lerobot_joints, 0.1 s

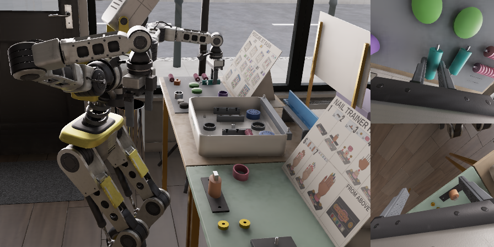R joints 11 116 14 117 -55 99 -150, 295 -360 265, 0 0 -100, 0 100 0, 110. L joints 86 109 -92 91 91 -85 16, 238 619 48, 0 0 -100, -57 82 0, 25. Torso joints 345. Base. Camera 765 -1352 740, -29 86 -42, 94 34 4
{"right_j1.pos": 11.3, "right_j2.pos": 116.3, "right_j3.pos": 13.8, "right_j4.pos": 116.5, "right_j5.pos": -55.0, "right_j6.pos": 99.4, "right_j7.pos": -149.9, "right_grip.pos": 100, "left_j1.pos": 86.3, "left_j2.pos": 109.2, "left_j3.pos": -91.8, "left_j4.pos": 91.1, "left_j5.pos": 91.1, "left_j6.pos": -84.7, "left_j7.pos": 16.3, "left_grip.pos": 22, "t1.pos": 344.6, "forward.pos": 0.0, "left.pos": 0.0, "turn_left.pos": 0.0}

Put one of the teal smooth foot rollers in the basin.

{"right_j1.pos": 11.3, "right_j2.pos": 116.0, "right_j3.pos": 13.5, "right_j4.pos": 116.8, "right_j5.pos": -55.3, "right_j6.pos": 99.3, "right_j7.pos": -149.8, "right_grip.pos": 100, "left_j1.pos": 90.7, "left_j2.pos": 108.8, "left_j3.pos": -87.8, "left_j4.pos": 95.8, "left_j5.pos": 90.0, "left_j6.pos": -92.8, "left_j7.pos": 14.6, "left_grip.pos": 15, "t1.pos": 346.7, "forward.pos": 0.0, "left.pos": 0.0, "turn_left.pos": 0.0}
